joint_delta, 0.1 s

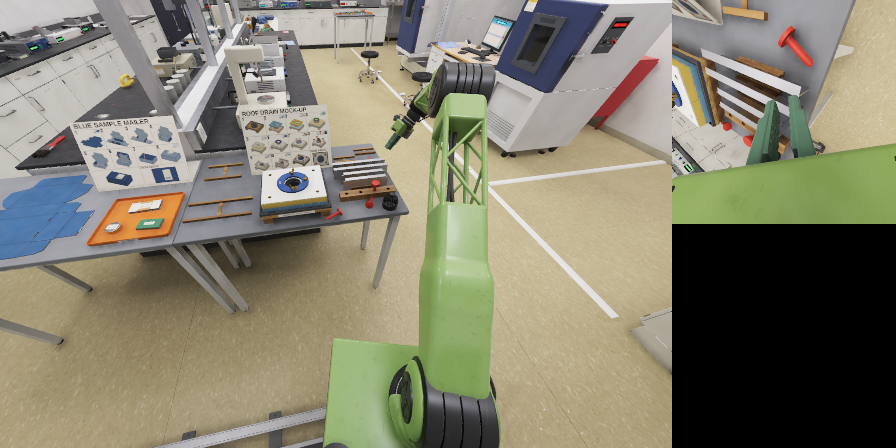R joints 5 57 61 31 76 -56, 1051 42 114, -15 52 -84, 60 -63 -49, 14. Torso joints 586. Base. Head 5 49. Camera 18 202 704, 66 6 -75, 9 -100 0

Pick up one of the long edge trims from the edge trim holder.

R511517486546536677500 B500500500
